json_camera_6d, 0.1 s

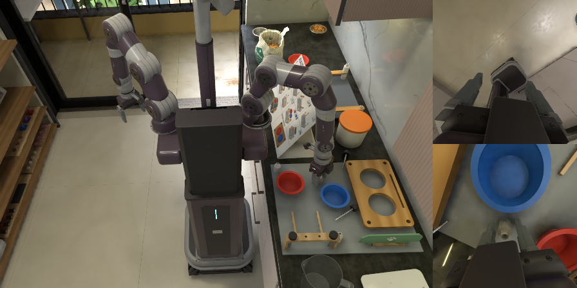R 438 149 1450, 12 71 70, -74 53 -41, 46. L -393 -143 1624, 3 64 77, 75 -53 41, 94. Base. Camera 1260, -4 -64 -77
{"right": {"position": [0.438, 0.149, 1.450], "rotation": [0.664, 0.465, -0.585, -0.738, 0.535, -0.412], "gripper": 0.046}, "left": {"position": [-0.393, -0.143, 1.624], "rotation": [-0.664, -0.560, 0.494, 0.747, -0.528, 0.405], "gripper": 0.094}, "base": [0.000, 0.000, 0.000]}

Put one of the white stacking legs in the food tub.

{"right": {"position": [0.438, 0.149, 1.450], "rotation": [0.664, 0.464, -0.586, -0.738, 0.535, -0.412], "gripper": 0.006}, "left": {"position": [-0.393, -0.143, 1.624], "rotation": [-0.664, -0.560, 0.495, 0.747, -0.527, 0.406], "gripper": 0.094}, "base": [0.000, 0.000, 0.000]}
